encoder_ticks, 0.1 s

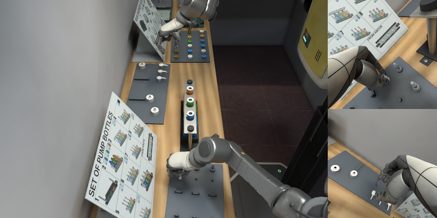R joints 82 77 -113 124 26 -46 99, 601 -302 1082, 0 0 -100, 100 0 0, 33, tips 15 26 134, 26 75 135, 7 75 135, -11 44 71. L joints 22 51 -60 111 12 -53 59, 549 227 888, 0 0 -100, -97 26 0, 2, tips 16 -37 135, 17 -62 136, 6 -47 80, -11 -43 71. Torso joints 901. Base. Camera 550 769 1760, 6 -71 -70, -100 -4 -4
2977,2925,760,3463,2348,1519,3177,33,15,26,134,26,75,135,7,75,135,-11,44,71,2293,2632,1366,3314,2181,1443,2717,2,16,-37,135,17,-62,136,6,-47,80,-11,-43,71,901,0,0,2048

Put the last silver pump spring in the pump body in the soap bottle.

2977,2925,760,3463,2348,1519,3177,33,15,25,134,26,75,135,7,75,135,-11,43,70,2293,2632,1366,3314,2181,1443,2717,0,17,-45,132,18,-54,133,7,-47,78,-11,-44,68,901,0,0,2048
